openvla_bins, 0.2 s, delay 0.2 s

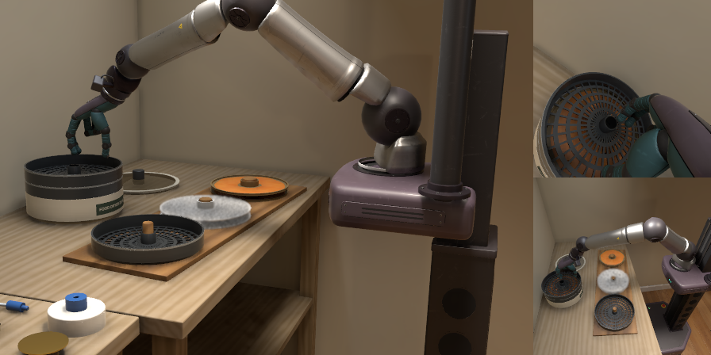R -405 -63 1632, -2 97 26, -93 -11 34, 63, tips 15 8 125, 24 85 125, 6 86 126, -10 41 63, -22 39 57. Base. Camera 1344, 2 -97 -24

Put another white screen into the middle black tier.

167 134 124 127 130 128 165 128 128 128 128 128 128 128 128 128 128 128 129 129 128 129 128 128 128
